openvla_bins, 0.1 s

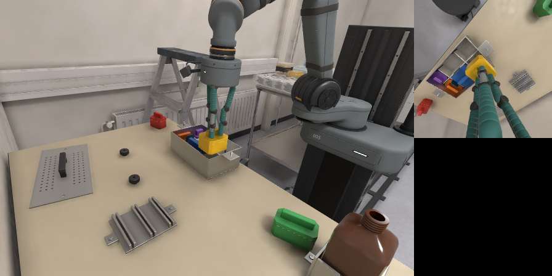R 21 -20 637, -8 89 45, 62 39 -68, 22. Base. Camera 409, 7 -89 -45

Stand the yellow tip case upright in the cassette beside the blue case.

128 128 129 128 128 128 1 128 128 128
